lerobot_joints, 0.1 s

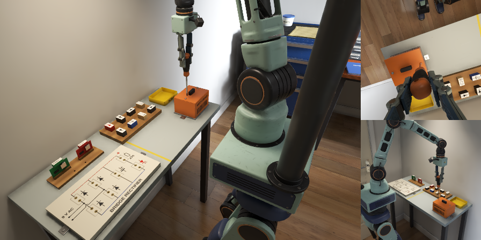R joints 23 17 -11 104 4 59 148, 416 -245 284, 1 -1 -100, 6 100 -1, 33. Torso joints 422. Base. Camera -75 551 655, 45 -67 -59, -85 -53 -4
{"j1.pos": 22.8, "j2.pos": 16.6, "j3.pos": -11.2, "j4.pos": 104.2, "j5.pos": 3.5, "j6.pos": 58.8, "j7.pos": 147.8, "grip.pos": 24, "t1.pos": 422.1, "forward.pos": 0.0, "left.pos": 0.0, "turn_left.pos": 0.0}

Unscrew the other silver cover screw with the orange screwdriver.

{"j1.pos": 23.5, "j2.pos": 18.0, "j3.pos": -11.1, "j4.pos": 103.1, "j5.pos": 4.7, "j6.pos": 58.8, "j7.pos": 146.8, "grip.pos": 17, "t1.pos": 422.1, "forward.pos": -0.1, "left.pos": -0.1, "turn_left.pos": 0.0}
